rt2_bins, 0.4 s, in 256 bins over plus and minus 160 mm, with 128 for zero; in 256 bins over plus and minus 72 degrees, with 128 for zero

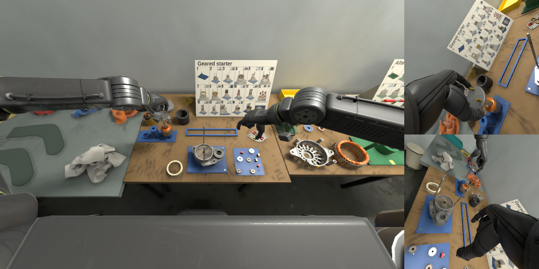R 407 -169 216, 0 0 -100, 58 82 0, 41, tips 13 3 104, 13 76 105, 5 36 62, -8 34 55, -17 33 50. L 480 158 228, 5 11 -99, -92 39 0, 29, tips 12 -11 104, 13 -67 105, 5 -38 52, -8 -36 47, -18 -35 43. Base. Head 0 56. Camera 125 0 624, 56 0 -83, 0 -100 0

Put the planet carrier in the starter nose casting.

0 128 128 128 128 128 128 126 128 128 128 128 128 128 128 128 128 128 128 128 128 128 128 113 101 133 127 128 101 212 128 128 128 128 128 128 128 128 128 128 128 128 128 128 128 128 128 128 128 128
